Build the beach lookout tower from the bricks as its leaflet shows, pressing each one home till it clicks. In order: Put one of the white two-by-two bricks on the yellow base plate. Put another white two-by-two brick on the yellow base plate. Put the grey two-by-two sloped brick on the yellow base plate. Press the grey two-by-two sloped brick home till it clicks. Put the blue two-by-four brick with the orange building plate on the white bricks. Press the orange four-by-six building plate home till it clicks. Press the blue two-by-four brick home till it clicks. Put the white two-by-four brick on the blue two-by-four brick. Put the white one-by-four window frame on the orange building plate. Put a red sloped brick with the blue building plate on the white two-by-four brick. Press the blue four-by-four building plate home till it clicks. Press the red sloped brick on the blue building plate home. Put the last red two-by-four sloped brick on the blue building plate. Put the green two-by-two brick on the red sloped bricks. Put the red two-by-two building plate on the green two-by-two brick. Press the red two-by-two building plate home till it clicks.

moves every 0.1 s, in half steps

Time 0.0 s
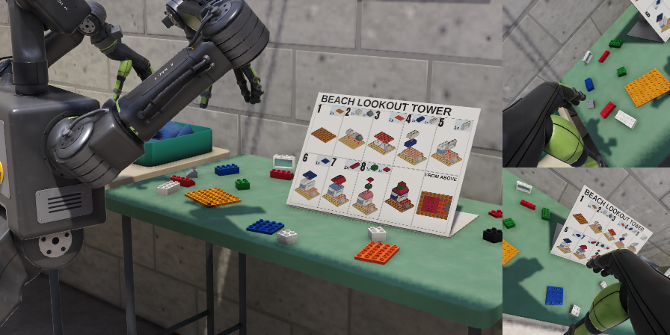C514 R487565649500600499582501558096t515488623i521606624m504606625r487607622l472604602e494522562 L427574720500600499419499442096t515512623i521394624m504394625r487393622l472396602e345564727

R500498498 L500498498
hold
Ri501500500r500489501l500498501
Ri502500500m501500500r500458494l502476507
Rm502500500r502437467l506446496
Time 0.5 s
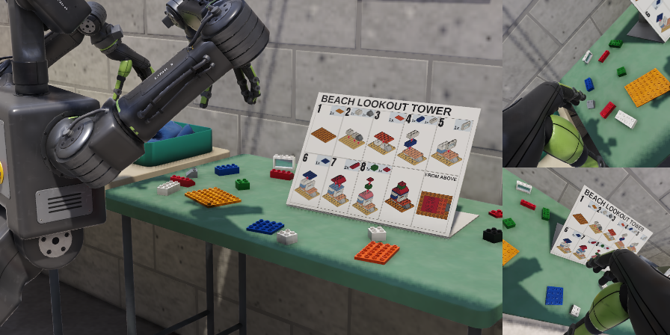C514 R487565649500600499582501558096t515488623i523605624m505606625r487574619l473587608e494522562 L427574720500600499419499442096t515512623i521394624m504394625r487393622l472396602e345564727

Rm502500500r503452448l507440467
Ri501500500l505464455
Rl501491467
Rl500501485
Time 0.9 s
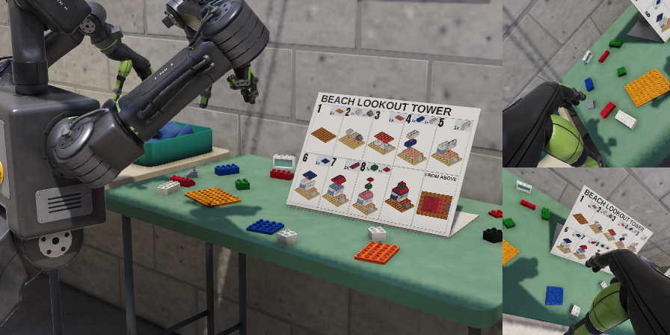C514 R487565649500600499582501558096t515488623i524605624m506606625r490540571l479538564e494522562 L427574720500600499419499442096t515512623i521394624m504394625r487393622l472396602e345564727

Rt500501500i500499500m500499500r500500495
R503506494t500512501i500485501m500488500l500501497
R510518489i500485501
R521538485t500514501i500488500m500488500
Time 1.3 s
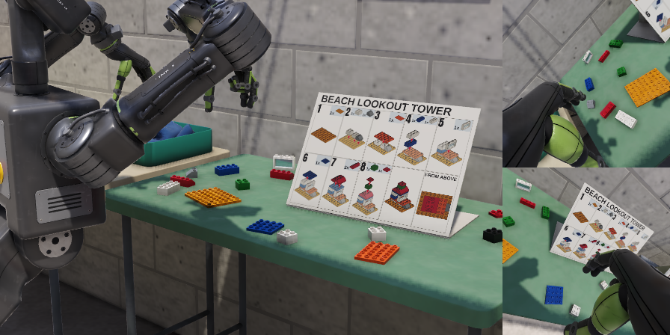C514 R489568648500600499581501558079t515499624i524591625m506595625r490540566l478539559e494523562 L427574720500600499419499442096t515512623i521394624m504394625r487393622l472396602e345564727

R534556479t500512500i500489500m500488500
R540572476t500513500i500489500m500488500
R545580473t500506500i500495500m500489500e526544468
R547582473t500504500i500497500m500495500e524544465
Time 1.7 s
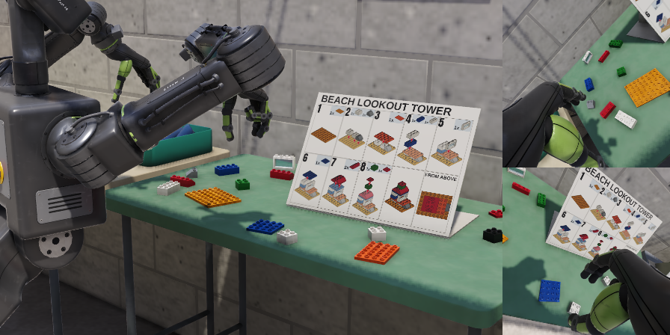C514 R497584643500600499581501558054t515511624i524581625m506581625r490540566l478539559e500532556 L428574720500600499419499442096t515512623i521394624m504394625r487393622l472396602e345564727

R547584473t500504500i500497500e524548467
R545584473502500498500t501520497i499489499m500492498r500501498l501500498e520550467
R545584471t500507499i500496499m500495499r500500499l501500500e518552466
R545584471t500496500i500503500m500501500r500500501e515552468
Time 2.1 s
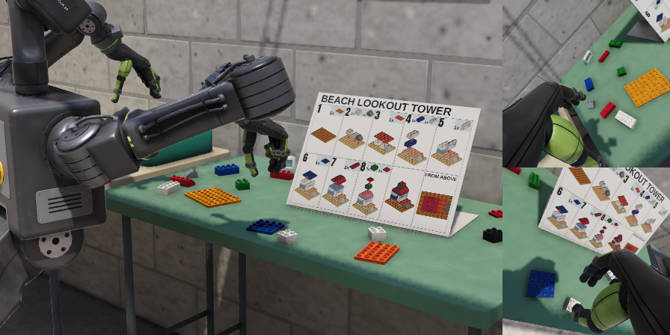C514 R507603638500600500581500558036t515523623i523574625m506575624r490540565l479539559e504543549 L427574720500600499419499442096t515512623i521394624m504394625r487393622l472396602e345564727

R545584473r500500501l500500501e512548474
R543584475e510546475
R542580477e509548479
R533570481e507538485 L498498498
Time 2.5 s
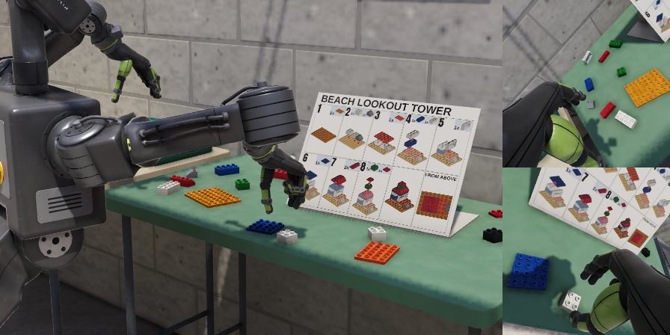C514 R517621633500600500581500558049t515515624i523579625m506579625r490540566l479539559e507553544 L428574720500600499419499442096t515512623i521394624m504394625r487393622l472396602e345564727

R523554485
R511532492
R503510496
hold
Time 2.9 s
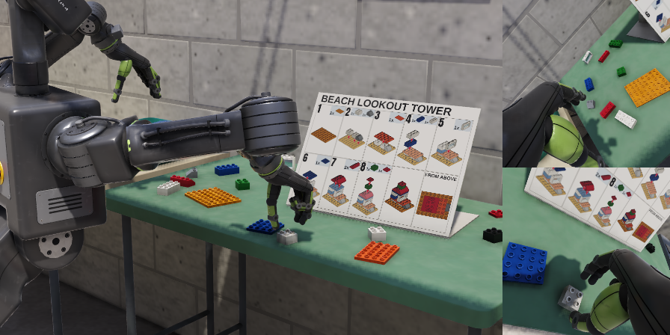C514 R519628631500600500581500558049t515515624i523579625m506579625r490540566l479539559e507557543 L427574720500600499419499442096t515512623i521394624m504394625r487393622l472396602e345564727

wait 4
R498496498
hold
hold
R500500500t500502500i500499500m500499500
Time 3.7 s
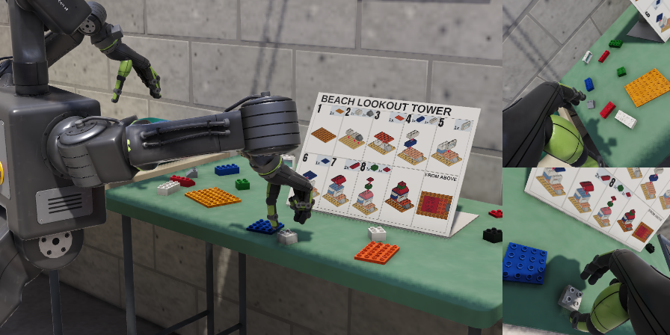C514 R519627631500600500581500558049t515515624i523579625m506579625r490540566l479539559e507557543 L427574720500600499419499442096t515512623i521394624m504394625r487393622l472396602e345564727

R500512500502498500500t500504500
R498526500502496500500t500509500i500496500m500496500r500500498l500500499
R500532500t500503500i500498500m500499500r499500500l500499500
R500530500t500509499i500495500m500495500r500500499l500500499
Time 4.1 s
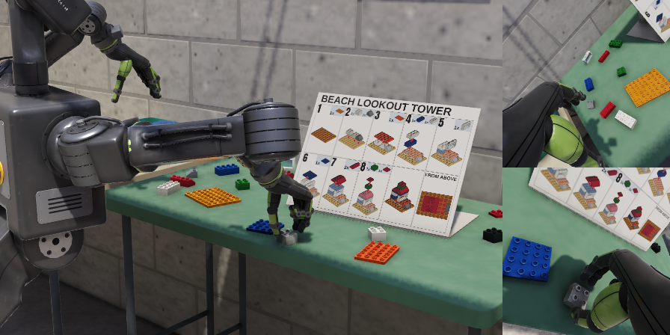C514 R519633632500600501580500560040t515521624i523576625m506576625r490540565l479539559e508560543 L427574720500600499419499442096t515512623i521394624m504394625r487393622l472396602e345564727

R500516500t500496500i501500500m500500501r500500501l500500501
R498504498i500501500m500501500
Ri500502500
Rt500504500i500495500m500495500
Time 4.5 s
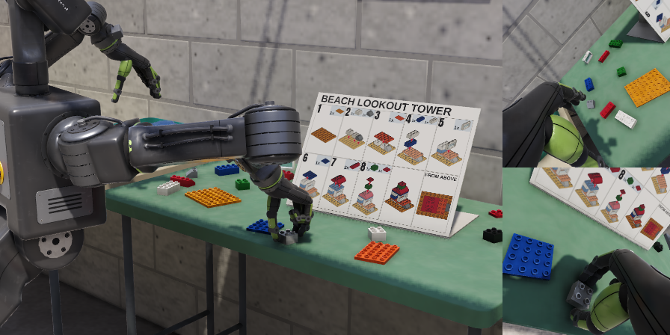C514 R519634632500600501580500560043t515518624i524576625m506576625r490540566l478539560e508561544 L427574720500600499419499442096t515512623i521394624m504394625r487393622l472396602e345564727

Rt500505500i500495500m500495500
Ri500495500m500495500
Rt500504500i500495500m500495500
Ri500495500m500495500
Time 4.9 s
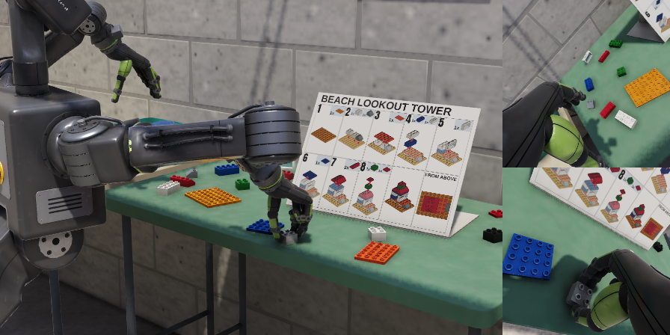C514 R519634632500600501580500560030t515524624i524568625m506569625r490540566l478539560e508561544 L427574720500600499419499442096t515512623i521394624m504394625r487393622l472396602e345564727

Rt500503500i500495500m500495500
Ri500499500m500499500
Rt501510498i499496499m500497499r500500498l501500498
Rt501517496i499493498m500494497r500500497
Rt501518495i499492497m500492496r500500497l501500497
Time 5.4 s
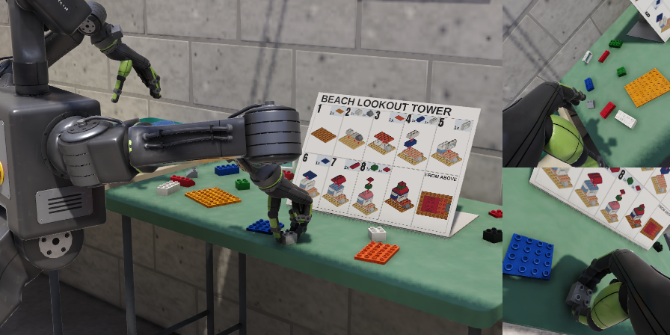C514 R519634632500600501580500560027t515525624i524567626m506567625r490540564l479539558e508561544 L427574720500600499419499442096t515512623i521394624m504394625r487393622l472396602e345564727

Rt501519495i499490497m500491497r500500497
Rr500500497l501500497
Rr500500497
Rr500500497l500500498
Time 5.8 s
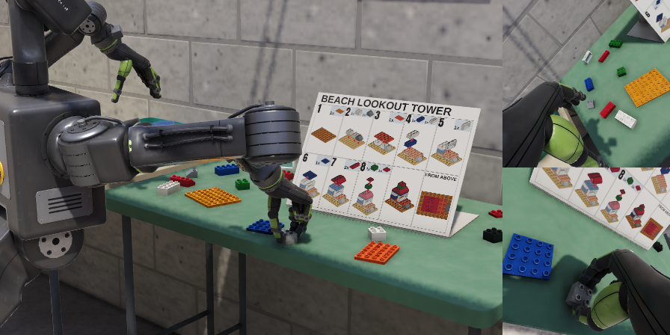C514 R519634632500600501580500560027t515525624i524567625m507567625r490540561l479539555e508561544 L427574720500600499419499442096t515512623i521394624m504394625r487393622l472396602e345564727

Rr500501497l500500498
R500496500 L498498500
R498482502t502519495r500501498l500501498 L498500514500498500500
R492468509 L495500530500494500500
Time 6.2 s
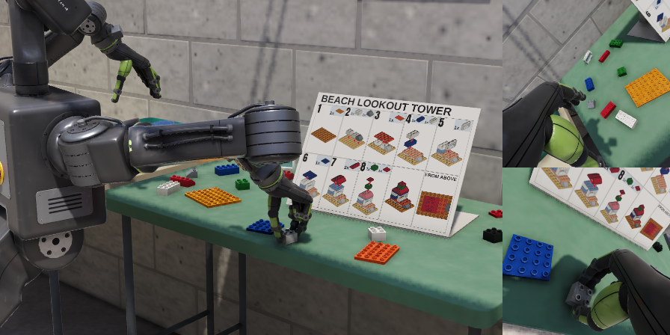C514 R519633632500600501580500560027t515525624i524566625m507567625r490541558l479539553e508561544 L427574721500600499419499442096t515512623i521394624m504394625r487393622l472396602e345565727

R478462535e504474537 L492502547500484500500
R464464561m499491497r499501499l500501499e507468570 L490504561502474500500
R455472580500502500500e507476590 L488508571502468500500
R449486587500504502500e504488602 L488508571500466500500
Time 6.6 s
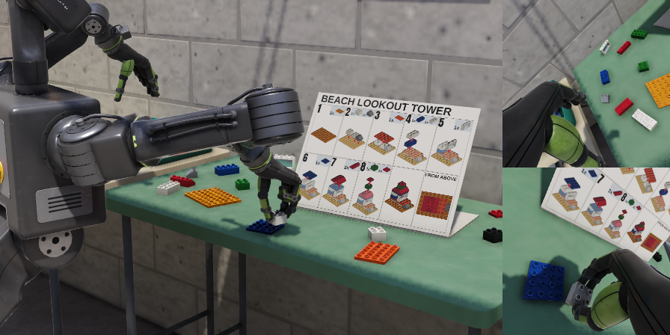C514 R512626644500600501580499559026t515525624i524567625m506567625r490542556l478541551e509555556 L426575734499600500430499429096t515512623i521394624m504394625r487393622l472396602e344565727

R447494591500506502500r500502499l500501500e496490613 L489504569500466498500
R447496591500506500500e487492613 L489504565502470498500
R447496589500506500500e483500607 L492502551502480500500
R447496587e475502603 L494500536502490500500
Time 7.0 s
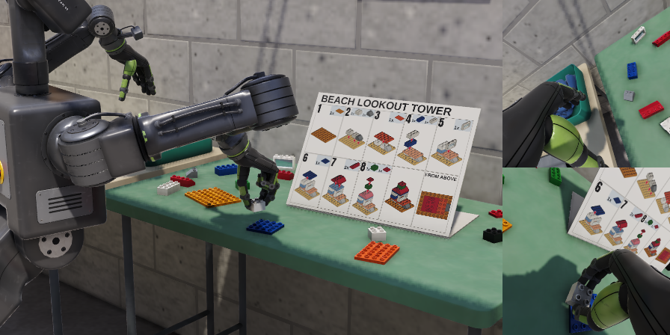C514 R501625664500600500583500556026t515525624i524567625m506567625r490543556l478542551e507554580 L424577748500600500447500416096t515512623i521394624m504394625r487393622l472396602e344566727

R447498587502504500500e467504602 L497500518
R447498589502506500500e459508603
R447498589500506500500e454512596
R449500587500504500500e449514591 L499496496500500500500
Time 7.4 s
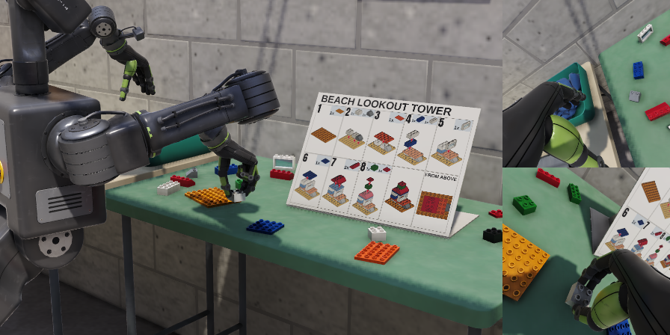C514 R489626684499600500585501552026t515525624i524567625m506567625r490543556l478542551e499555602 L423577751500600500448500415096t515512623i521394624m504394625r487393622l472396602e344566727

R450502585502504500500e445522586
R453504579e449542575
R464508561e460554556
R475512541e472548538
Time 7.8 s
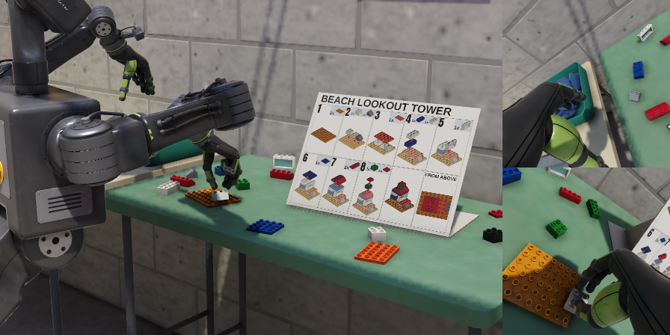C514 R479627701499600500586501551007t516538621i523560623m506561623r490543556l478542551e488563618 L423577751500600500448500415096t515512623i521394624m504394625r487393622l472396602e344566727

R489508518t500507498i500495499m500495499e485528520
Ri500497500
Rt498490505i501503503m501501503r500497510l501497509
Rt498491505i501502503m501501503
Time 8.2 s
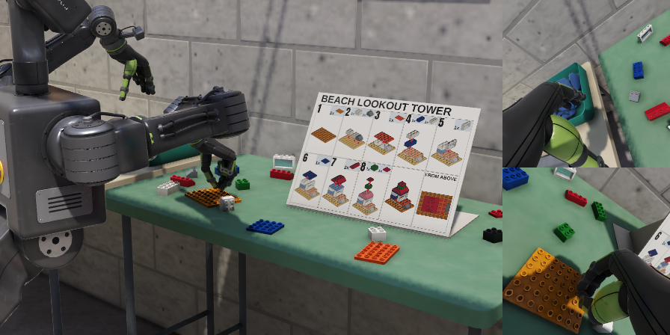C514 R478628704499600500586500551000t516542621i523557624m506557623r490542558l478541553e487567620 L423577751500600500448500415096t515512623i521394624m504394625r487393622l472396602e344566727

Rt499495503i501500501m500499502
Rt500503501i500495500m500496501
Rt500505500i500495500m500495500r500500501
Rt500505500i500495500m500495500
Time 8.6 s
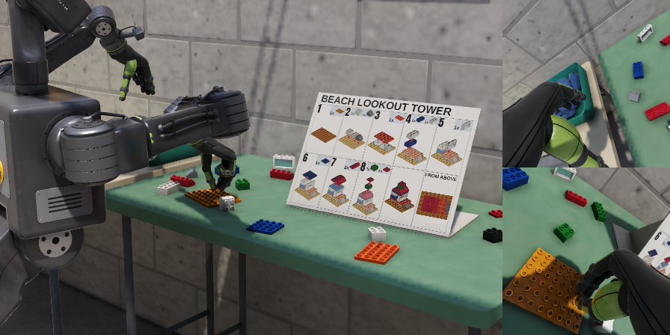C514 R478628704499600501586500551001t515539624i524555626m506554626r490540566l479539560e487567620 L423577751500600500448500415096t515512623i521394624m504394625r487393622l472396602e344566727

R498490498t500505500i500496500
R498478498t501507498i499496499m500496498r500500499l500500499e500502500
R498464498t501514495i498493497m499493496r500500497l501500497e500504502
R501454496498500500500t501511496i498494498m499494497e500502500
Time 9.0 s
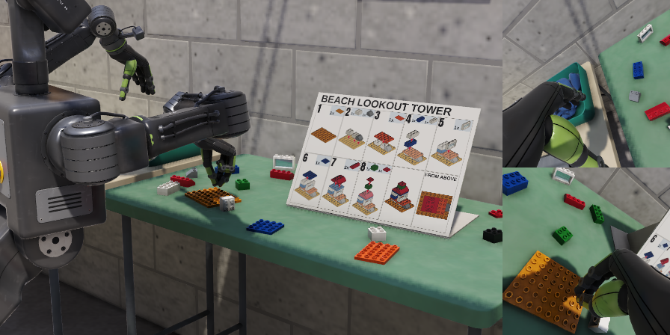C514 R478624704499600501586500551000t515543624i524551625m506551625r490540565l479539559e487567619 L423577751500600500448500415096t515512623i521394624m504394625r487393622l472396602e344566727

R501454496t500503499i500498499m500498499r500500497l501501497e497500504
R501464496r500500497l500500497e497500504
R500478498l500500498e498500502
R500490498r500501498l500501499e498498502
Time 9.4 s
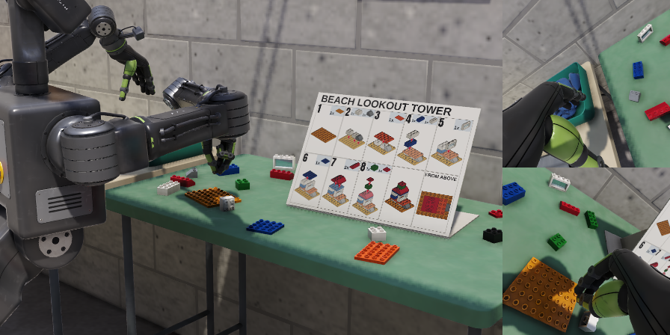C514 R478617704499600500586501551000t515543624i524551625m506551625r490540561l479539555e487566619 L423577751500600500448500415096t515512623i521394624m504394625r487393622l472396602e344566727

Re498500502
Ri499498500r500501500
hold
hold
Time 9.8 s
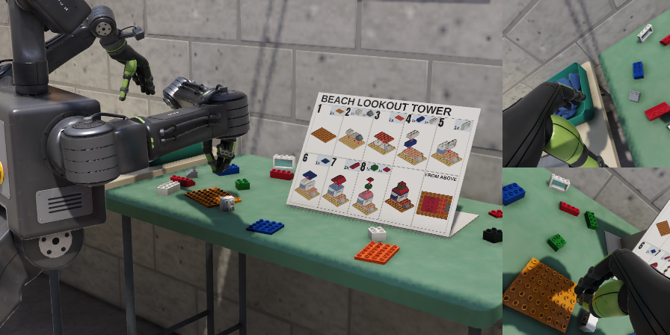C514 R478617704499600500586501551000t515543624i524551626m506551625r490541560l479540555e487566619 L423577751500600500448500415096t515512623i521394624m504394625r487393622l472396602e344566727

hold
R501498496
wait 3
Rt500503499i499499499
Rt500495501i501509502m499494496
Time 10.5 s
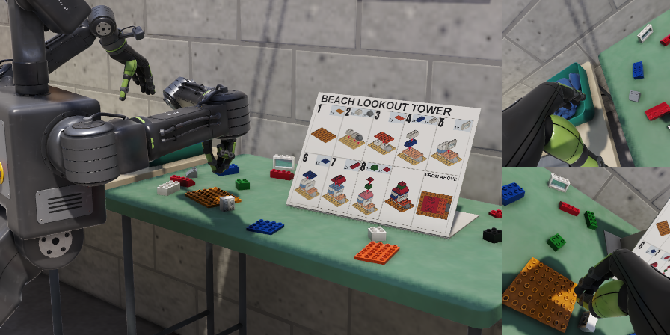C514 R478617704499600500586501551000t515542624i524552626m506551625r490541560l479540555e487566619 L423577751500600500448500415096t515512623i521394624m504394625r487393622l472396602e344566727

Rt500478504i500528504m498487481r500500501
Rt499465503i495544501m499488463r500500502l500500502
Rt499458498i492540496m500499458l501498503
Rt501471496i494524495m501506472r500500502l500499504
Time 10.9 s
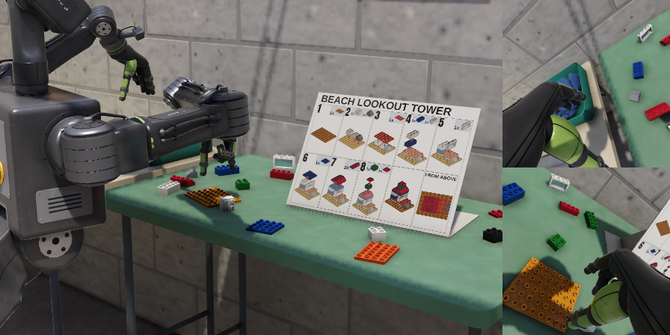C514 R478617704499600500586501551053t515502626i518598626m505540580r490541562l479539557e487566619 L423577751500600500448500415096t515512623i521394624m504394625r487393622l472396602e344566727

Rt501480495i496512496m501505488r500500502
Rt500490497
Rr500500502
Rt500498500
